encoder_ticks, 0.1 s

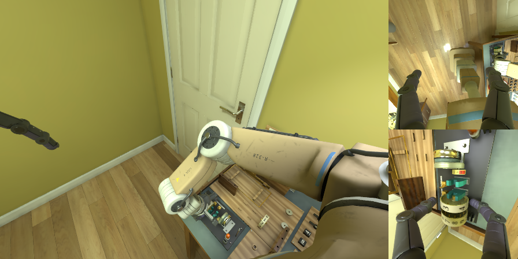R joints 72 -5 -136 78 -72 -16 82, 318 -245 50, 10 -47 -88, -17 86 -48, 66, tips 0 -42 146, 0 41 147. L joints 148 3 -133 80 -67 63 -112, 400 161 530, 0 0 -100, 0 -100 0, 126, tips 0 75 146, 0 -74 147. Torso joints 667. Base. Head -30 40. Camera 90 -42 738, 66 -38 -65, -50 -87 0
2870,1992,497,2935,1227,1869,2977,66,0,-42,146,0,41,147,3732,2080,538,2961,1290,2762,770,126,0,75,146,0,-74,147,667,0,0,2048,1709,2505

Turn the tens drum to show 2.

2874,1992,500,2941,1223,1870,2980,66,0,-42,146,0,41,147,3732,2080,538,2961,1290,2762,770,126,0,75,146,0,-74,147,667,0,0,2048,1711,2504
